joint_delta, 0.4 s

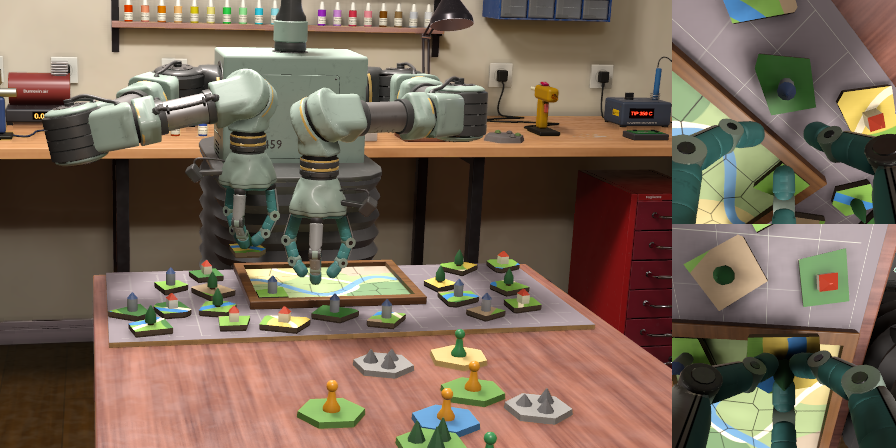R joints 84 34 -75 130 -130 127 77, 360 -124 838, -2 1 -100, -90 44 2, 11, tips 0 -14 146, 11 7 146, -11 6 146. L joints 93 5 -90 76 -123 111 21, 526 -38 826, 0 0 -100, 97 -25 0, 35, tips 0 26 146, 22 -13 146, -22 -13 146. Torso joints 216. Base. Camera 2166 -372 1299, -95 21 -23, 21 98 3

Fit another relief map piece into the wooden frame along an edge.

R464453476469450485565489t500510495i487492492m511493493 L506519468465533460277501t500500500i499501500m500500500 B500500500
